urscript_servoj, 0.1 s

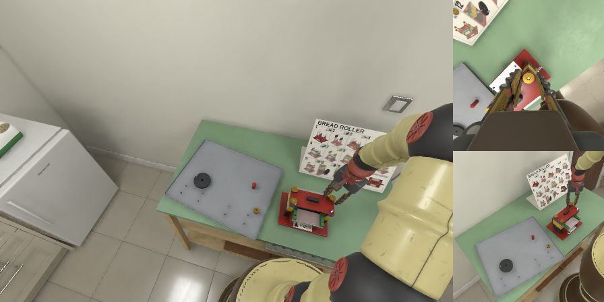R joints 37 6 38 103 0 32 23, 408 -287 171, 1 0 -100, -87 -49 0, 36. Torso joints 349. Base. Camera 51 184 975, 62 -4 -79, -6 -100 0
servoj([0.6521, 0.1028, 0.6707, 1.7917, 0.0023, 0.5659, 0.4014])
rq_move(185)
set_torso([0.349])
set_base([0.000, 0.000, 0.0000])

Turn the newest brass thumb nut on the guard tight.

servoj([0.6524, 0.1070, 0.6693, 1.7893, 0.0007, 0.5699, -0.1181])
